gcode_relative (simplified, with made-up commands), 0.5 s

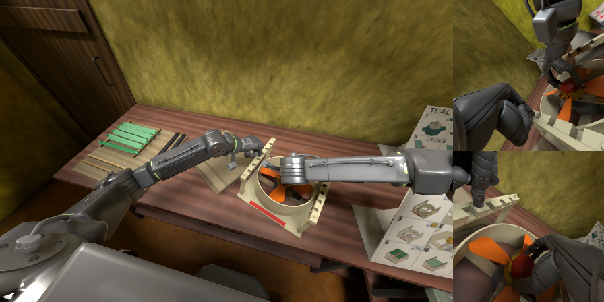R 493 -120 903, 3 -1 -100, 92 -39 3, 43, tips 13 12 105, 20 67 105, 3 67 106, -8 34 48, -18 34 43. L 535 -4 946, 25 -36 -90, -51 74 -44, 0, tips 17 -37 68, 14 -43 105, 5 -36 63, -8 -34 55, -19 -33 50. Base. Head 14 49. Camera 126 19 1416, 64 16 -75, 24 -97 0

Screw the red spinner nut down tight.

T1 G91 G1 X0.3 Y1.4 Z2.3 A0.6 B0.1 C36.8 S61.7
T1 M100 (thumb) 0.5 -11.2 -1.0
T1 M100 (index) -0.1 11.2 0.0
T1 M100 (middle) 2.3 11.8 -0.7
T1 M100 (ring) 0.1 -0.1 2.9
T1 M100 (little) 0.7 -1.9 2.1
